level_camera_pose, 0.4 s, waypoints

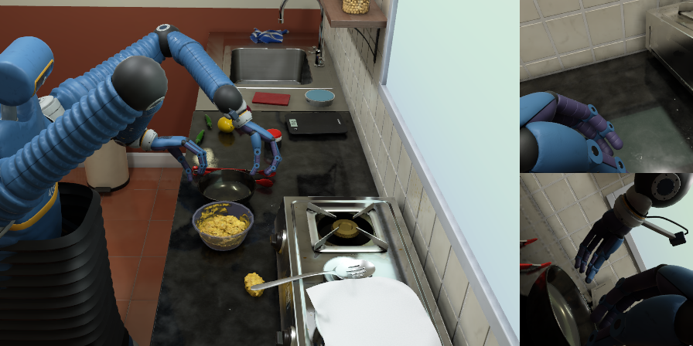R -180 894 1427, 55 78 -30, 83 -55 7, 30, tips 15 19 145, 23 64 142, 6 64 142, -11 65 137. L 15 891 1440, 0 85 -52, -98 -11 -17, 31, tips 15 -19 145, 23 -64 142, 6 -64 142, -10 -65 138. Camera 989, 1 53 85, 100 -2 0
R455724607555578470583445507030t500500500i500500500m500500500r500500500 L504723610500585448402489483031t500500500i500500500m500500500r500500500

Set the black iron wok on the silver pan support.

R454725608554578470583445508031m499500500 L503724611499586448402489484030t500499500m500501500
